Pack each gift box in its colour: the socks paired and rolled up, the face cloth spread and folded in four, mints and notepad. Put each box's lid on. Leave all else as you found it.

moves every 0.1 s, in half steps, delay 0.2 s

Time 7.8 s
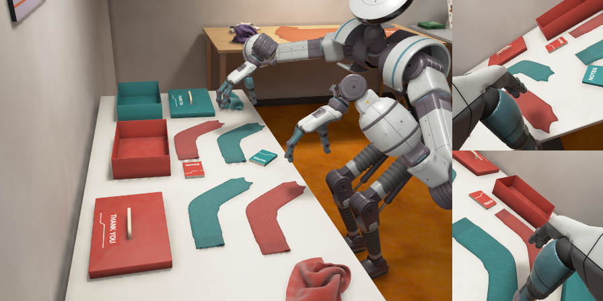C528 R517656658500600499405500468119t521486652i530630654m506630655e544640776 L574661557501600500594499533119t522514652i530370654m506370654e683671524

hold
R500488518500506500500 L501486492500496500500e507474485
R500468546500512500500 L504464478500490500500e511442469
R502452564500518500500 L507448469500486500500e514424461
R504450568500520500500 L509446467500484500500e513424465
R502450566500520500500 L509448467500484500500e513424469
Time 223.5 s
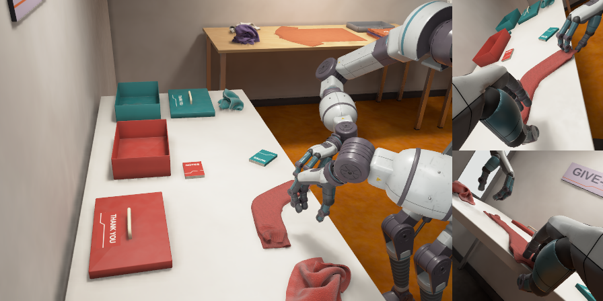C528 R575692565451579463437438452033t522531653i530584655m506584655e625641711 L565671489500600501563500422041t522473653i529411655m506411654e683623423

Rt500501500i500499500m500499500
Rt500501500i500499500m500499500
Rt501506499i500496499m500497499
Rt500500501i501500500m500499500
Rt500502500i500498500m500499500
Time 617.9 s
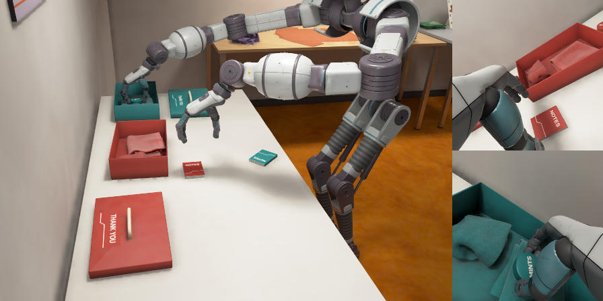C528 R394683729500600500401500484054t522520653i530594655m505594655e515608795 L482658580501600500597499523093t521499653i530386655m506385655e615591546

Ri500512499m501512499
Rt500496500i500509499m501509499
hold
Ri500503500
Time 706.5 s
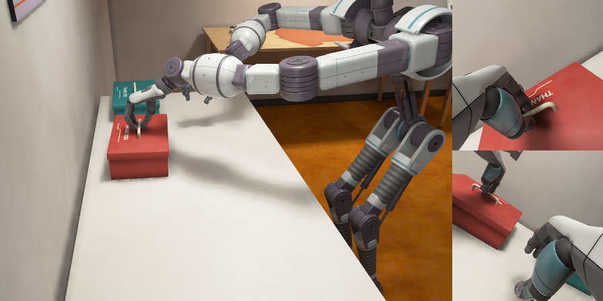C528 R474656669474597496405474485062t521517653i530599655m506599654e558592781 L424661604485599497597515518005t521454652i529430654m506428654e558596553

L500504500
L500506500
L500504500
Lt500487496i500508497
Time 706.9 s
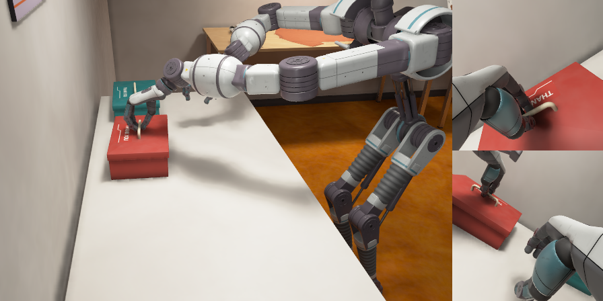C528 R474656670474597496405474485062t521517653i530599655m506599654e558592781 L425661604485599497597515518005t521454652i529430654m506428654e558596553

hold
hold
L500502500
L500506500
L500510500
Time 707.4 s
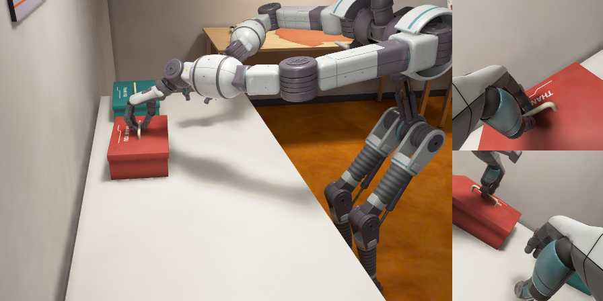C528 R474656670474597496405474485062t521517653i530599655m506599654e558592781 L425662604485599497597515519005t521454652i530430654m506428654e558596553

L500510500
L500508500
L500506500
L500506500
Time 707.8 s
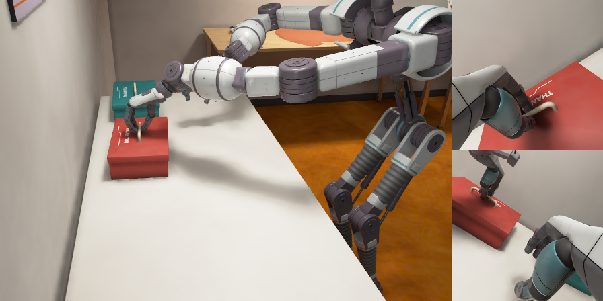C528 R474656670474597496405474485062t521517653i530599655m506599654e558592781 L425664604485599497597515519005t521454652i530430654m506428654e558597554

L500506500
L500506500
L500506500
L500506500
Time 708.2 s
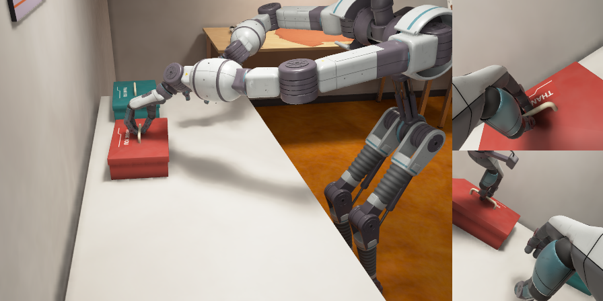C528 R474656670474597496405474485062t521517653i530599655m506599654e558592781 L424665604485599497597515519005t521454652i530430654m506428654e558598554

L502508500
hold
L500508500
hold
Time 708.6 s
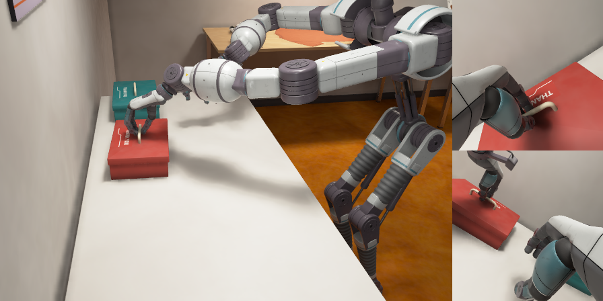C528 R474656670474597496405474485062t521517653i530599655m506599654e558592781 L425666604485599497597515519005t521454652i530430654m506428654e559599554

hold
Lt501490497i500506498
Lt500497499i500502499m500501499
L500504500t500501500i500499500m500499500
L500502500
L500498500t500502500i500499500m500499500
L500500500502500498500i500498500m500498500
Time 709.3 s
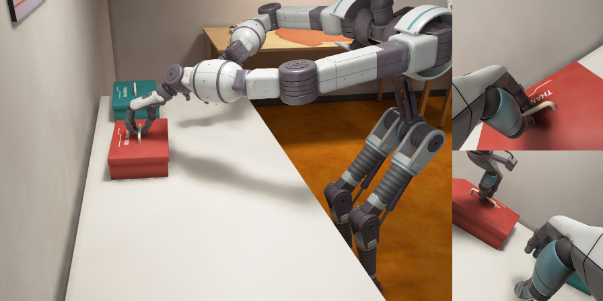C528 R474656670474597496405474485062t521517653i530599655m506599654e558592781 L425667604485599497597515519005t521454652i530430654m506428654e559599554

L498504500501500494500t500503500i500497500m500496500
L496508500501500490500t500506500i500494500m500494500
L496508498501500490500t501506501i500494501
L498506500501500490500t501505501
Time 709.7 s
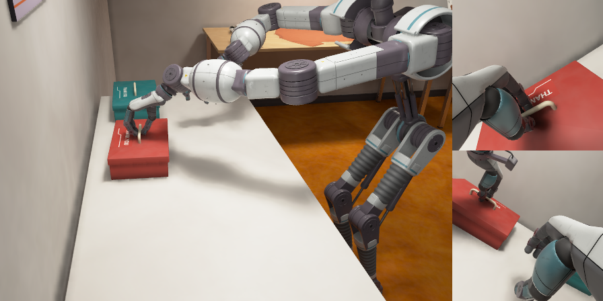C528 R474656669474597496405474485062t521517653i530599655m506599654e558592781 L425667604487599498597513519009t520456652i530427654m506426654e558599555

L498508498501500492500t501505501
L498512500501500494500t501505501i500499500
L500514500t501506502
L500518500
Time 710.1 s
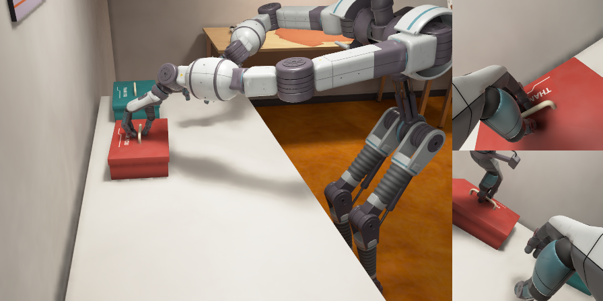C528 R474656670474597496405474485062t521517653i530599655m506599654e558592781 L424668604495600499598505519018t521460652i530422655m505421654e557599560

L500522500t501507502
L500526500t501508502
L500530500t501509502
L500534498t501510502
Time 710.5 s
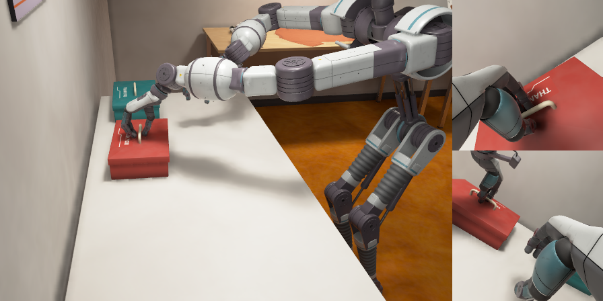C528 R474656670474596496405474485062t521517653i530599655m506599654e558592781 L424668604496600499598504519018t521459653i530421655m505421654e556599562

L500538498t501511502
L498542498t501512502e502512502
L498544500t501513503
Lt501514503
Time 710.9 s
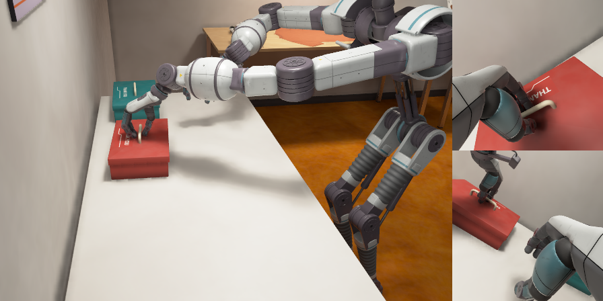C528 R474656670474596496405474485062t521517653i530599655m506599654e558592781 L424668604496600500598504519018t521459652i530421655m505421654e556599562

L498544498t501515503
hold
Lt502516504
Lt502517504
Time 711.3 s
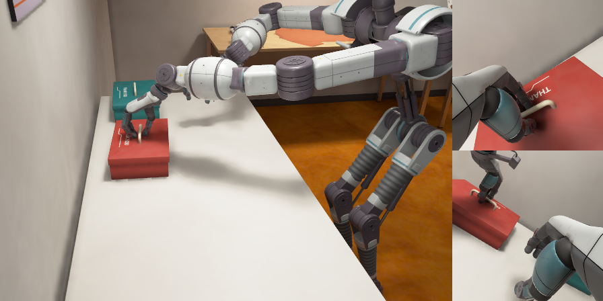C528 R475656670474596496405474485062t521517653i530599655m506599654e558592781 L424668604497600500598503518018t521459652i530421655m505421654e556599562

L500548498t502518504
L500554500
Lt502519504
Lt502520504
Lt502521504
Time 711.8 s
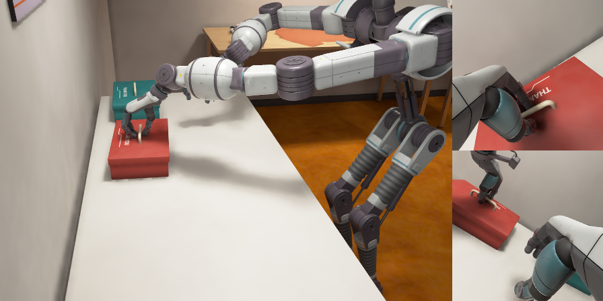C528 R475655670474596496405474485062t521517653i530599655m506599654e558592781 L424668604497600500598503518019t521460652i530421655m505421654e556599562

Lt502522504
L498552500t502524504i500498500m500498501
L500540500t502525503
L500526500t502526503i500498500
L500512500t501528503m500499500
L502498502t501527502i500499500
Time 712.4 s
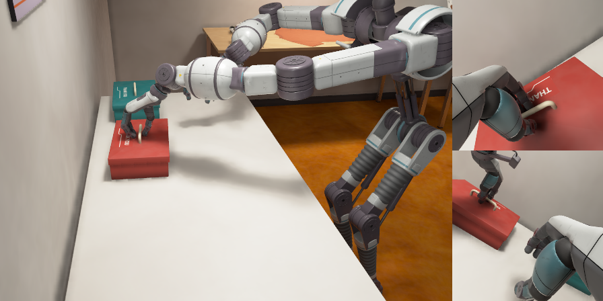C528 R475656670474596496405474485062t521517653i530599655m506599654e558592781 L424668604497600500598503519021t522460653i530420655m505420655e556599562

L504490502t500524500i500496500m500496500
L502480500t500509499i500499500m500499500
L500472498t499489499i500497500m500496500
L502472500t499485499i500495500m500495500e499480492
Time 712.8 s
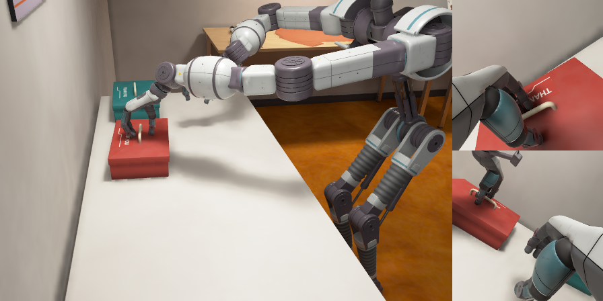C528 R474656670474597496405474485062t521517653i530599655m506599654e558592782 L424667604497600499598503519049t523487655i530418655m505418655e556598561

L502468500t499490499i500491500m500491500e501476490
L504462500t499494499i500496500m500496500e501476488
L506458501t499500499i500496500m500496500
L510456497t500500499i500499500m500499500
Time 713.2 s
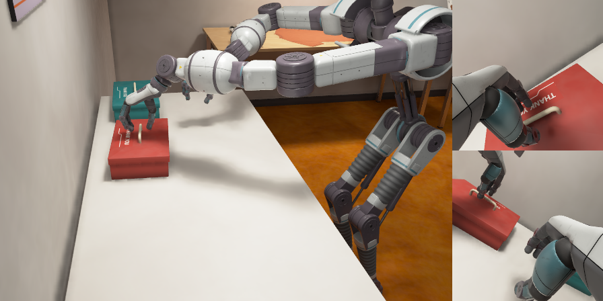C528 R474656670474597496405474485062t521517653i530599655m506599654e558592781 L424660603496600499598504519045t522477654i530412655m505412655e556594559

L533460489500496502500t500504500i500495500m500496500
L556464479500492504500t500501500i500499500m500499500
L568462474499490506500t500504500i500496500m500496500e532474413
L570464473498490504500t500501500i500499500m500499500e533474423
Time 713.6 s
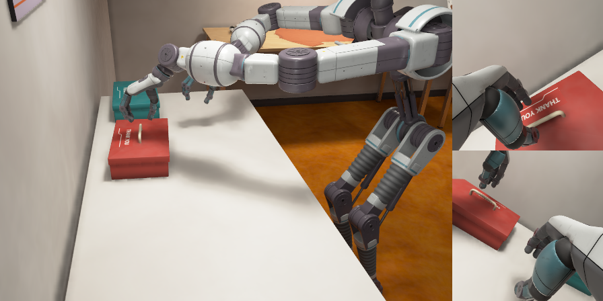C528 R474656670474597495405474485062t521517653i530599655m506599654e558592781 L428650603495600499598505520049t521477653i530408655m505408655e558589552

L572478473500492502500t500504500i500496500m500496500e534484429
L570490472500494500500t500501500i500499500m500499500e536492432
L570500472500494500500t500504500i500496500m500496500e537498438
L568500470500494500500t500501500i500499500m500499500e537498442
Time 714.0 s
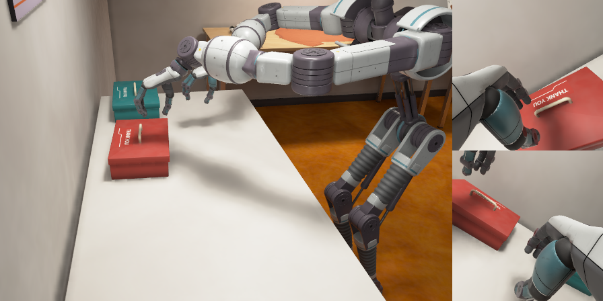C528 R474656669474596495405474485062t521517653i530599655m506599654e558592781 L442642597490599497596510527055t521479653i530405655m505405655e565585534

L570498470500494500500t500504500i500496500m501496500e537496444
L571500469500492500500t500501500i500499500m501499500e535498449
L570498472500492500500t500504500i500496500m500496500e538496450
L568498472498494500500t500501500i500499500m500499500
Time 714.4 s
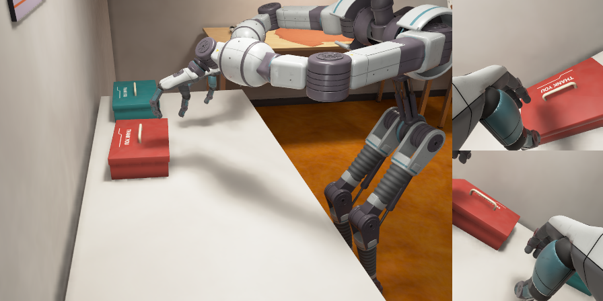C528 R474656669474597495405474485062t521517653i530599655m506599654e558592781 L459642590488599496594513532062t521483653i530401655m506401655e576584518

L570500470498494500500t500504500i500496500m500496500
L566500472500494500500t500507500i500494500m500494500
L541500482t500510500i500491500m500491500
Lt500511500i500489500m500489500
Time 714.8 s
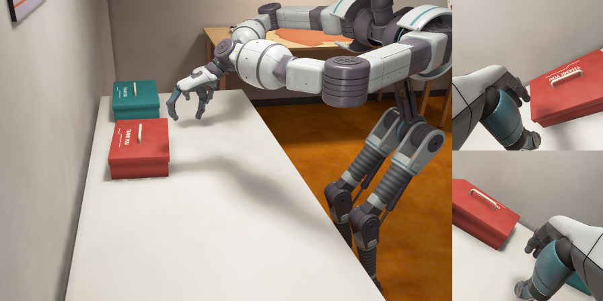C528 R474656670474597495405474485062t521517653i530599655m506599654e558592782 L472641584486599495592514536066t521485653i530399655m506399655e583584510

Lt501511500i500489500m500489500
Lt501511500i500489500m500489500
Lt500511500i500490500m500489500
Lt500511499i500491499m500489499
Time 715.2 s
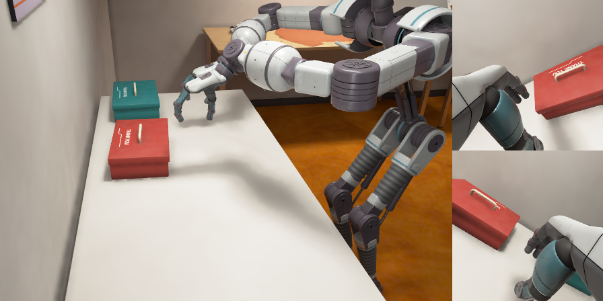C528 R474656669474597496405474485062t521517653i530599655m506599654e558592781 L477640582486599495592514537091t521497653i530386655m506386655e586584507

Lt500509498m500490499
Li500495499
Li500496499m500497500
L500502500t500501500
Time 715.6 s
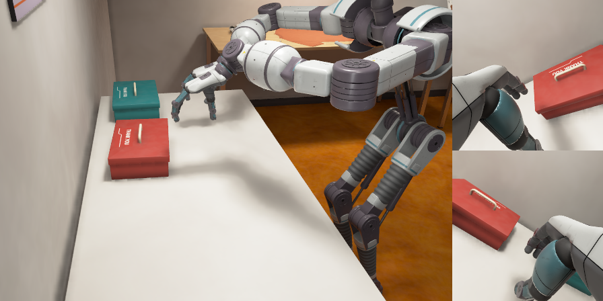C528 R474656669474597496405474485062t521517653i530599655m506599654e558592781 L477640582487599495592514537119t521512652i530374654m506371654e586584507

hold
hold
hold
hold
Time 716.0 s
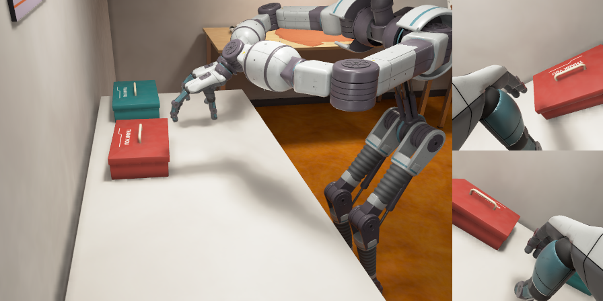C528 R474656670474597496405474485062t521517653i530599655m506599654e558592781 L477641582487599495592514537119t521514652i530370653m506369654e586584507

R507492507502502498500i500501500
R514484517502502496500t500498500i500502500m500501500
R518480520500502496500t500495500i500505500m500505500
R518482520500504496500t500498500i500501500m500502500
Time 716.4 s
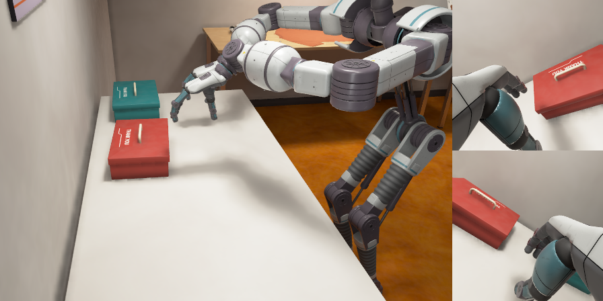C528 R475655671475597496404475485062t521517653i530599655m506599654e558592782 L477641582487599495592514537119t521514652i530370653m506369654e586584507

R518480520502504496500t500496500i500503500m500504500
R516482521502504496500t500499500i500501500m500501500
R516480519500502496500t500495500i500505500m500505500
R516480519500502496500t500499500i500501500m500501500
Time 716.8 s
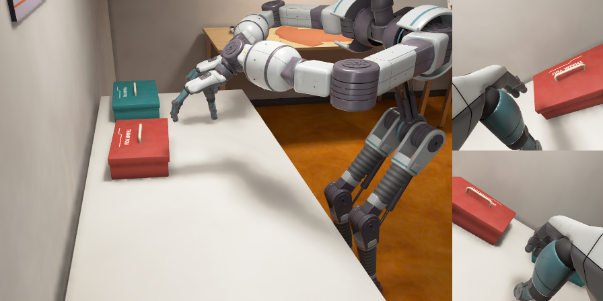C528 R479651675478597497403478488069t521513653i530602655m506603654e562589785 L477641582487599495592514537119t521514652i530370653m506369654e586584507

R516480521502504496500t500496500i500504500m500504500
R518482520502504496500t500498500i500502500m500501500
R516482521500502496500t500495500i500505500m500505500
R514484519500502496500t500493500i500507500m500507500
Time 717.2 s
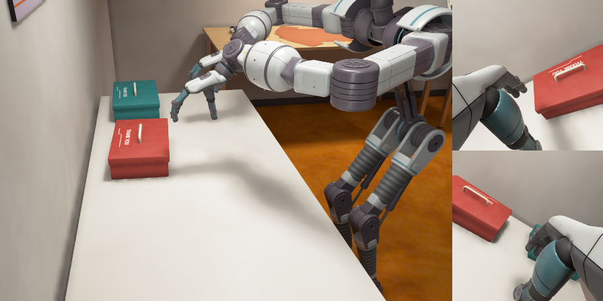C528 R482646679480598498403480490076t521510653i530606655m506606654e566587788 L477641582487599495592514537119t521514652i530370653m506369654e586584507

R509488511t501490500i500510500m500510500
Rt501489500i500511500m500511500
Rt500489500i500510500m500511500
Rt500489499i500510499m500511500
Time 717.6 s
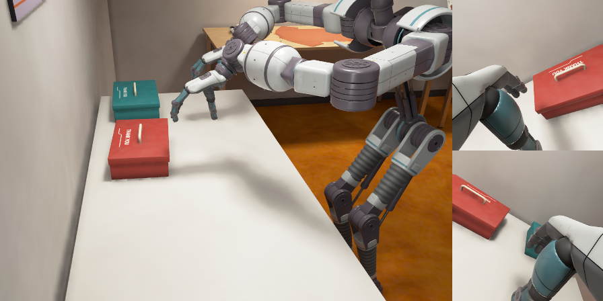C528 R485643683482598498402482491094t521501653i530615655m506615654e570585791 L477641582487599495592514537119t521514652i530370653m506369654e586584507

Rt500491498i500508499m500510500
hold
R502500500i500502499
hold
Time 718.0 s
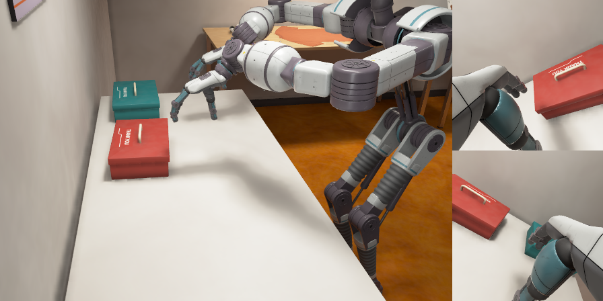C528 R485643683482598498402482491119t521488652i530629654m505629655e570585791 L477641582487599495592514537119t521514652i530370653m506369654e586584507

hold
hold
hold
hold
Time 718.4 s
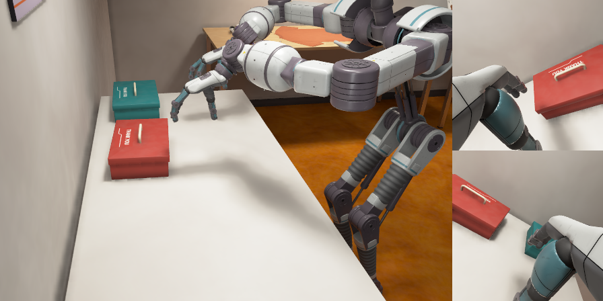C528 R485643683482598498402482491119t521487652i530624655m505630654e570585791 L477641582487599495592514537119t521514652i530370653m506369654e586584507

hold
hold
hold
hold
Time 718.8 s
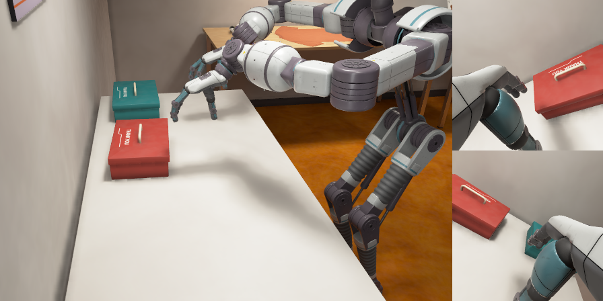C528 R485643683482598498402482491119t521486652i530624655m505630654e570585791 L477641582487599495592514537119t521514652i530370653m506369654e586584507

hold
hold
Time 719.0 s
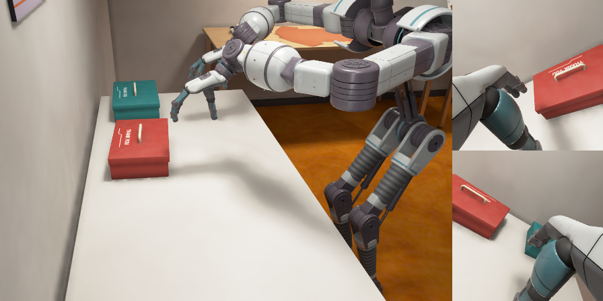C528 R485643683482598498402482491119t521486652i530624655m505630654e570585791 L477641582487599495592514537119t521514652i530370653m506369654e586584507

hold
hold
hold
hold
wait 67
done
